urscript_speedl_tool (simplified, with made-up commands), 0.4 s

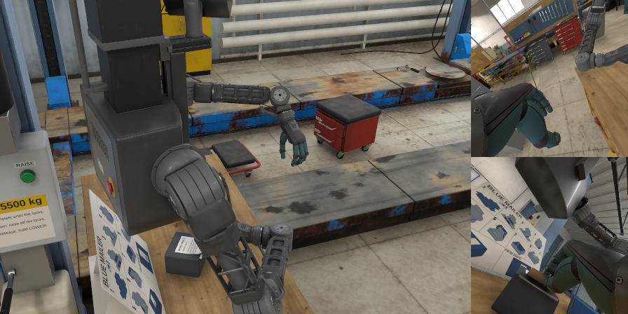R -74 956 1106, -77 62 16, -60 -79 12, 0, tips 15 42 123, 21 53 126, 4 54 124, -12 50 121. L 193 830 1399, -7 100 -5, -58 0 81, 43, tips 15 -18 124, 21 -76 126, 4 -76 126, -13 -77 122. Base. Camera 1879, 0 51 86, 100 -1 0

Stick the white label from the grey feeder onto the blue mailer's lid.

right: speedl(in_tool([0.000, 0.107, -0.062, 0.00, 0.00, 0.00]), a=5)
right: rq_move(255)
right: set_thumb([0.000, 0.000, 0.000])
right: set_index([0.000, 0.000, 0.000])
right: set_middle([0.000, -0.004, -0.001])
right: set_ring([0.000, 0.003, 0.003])
left: speedl(in_tool([0.000, 0.000, 0.000, 0.00, 0.00, 0.00]), a=5)
left: rq_move(141)
left: set_thumb([0.000, 0.000, 0.000])
left: set_index([0.000, 0.000, 0.000])
left: set_middle([0.000, 0.000, 0.000])
left: set_ring([0.000, 0.000, 0.000])
set_base([0.000, 0.000, 0.000])
